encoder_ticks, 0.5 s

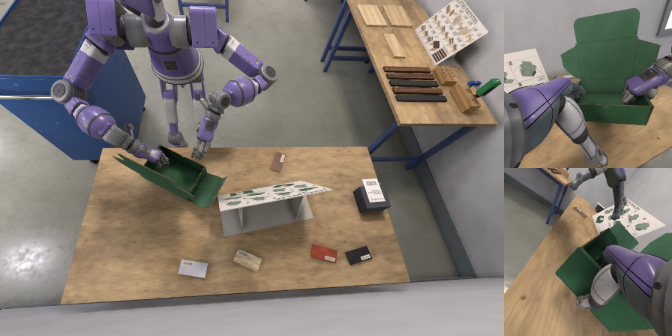R joints 79 41 -69 97 81 -50 -30, 498 -51 68, 6 8 -100, 28 96 9, 31, tips 16 15 124, 15 78 126, 6 44 74, -10 40 67. L joints 54 59 -37 130 50 -59 60, 461 125 171, 2 -46 -89, -99 10 -8, 96, tips 15 22 117, 21 -115 118, 4 -116 120, -13 -116 116. Torso joints 444. Base. Camera 1019 259 1039, -44 10 -89, 8 99 8
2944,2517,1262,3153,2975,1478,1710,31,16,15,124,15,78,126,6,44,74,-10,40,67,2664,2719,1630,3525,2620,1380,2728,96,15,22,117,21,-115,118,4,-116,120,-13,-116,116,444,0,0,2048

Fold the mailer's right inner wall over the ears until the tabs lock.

2941,2525,1273,3136,3012,1469,1689,15,14,20,124,15,78,126,6,43,74,-10,40,66,2665,2719,1630,3524,2622,1380,2727,96,15,21,118,21,-114,119,3,-115,119,-12,-116,116,444,0,0,2048
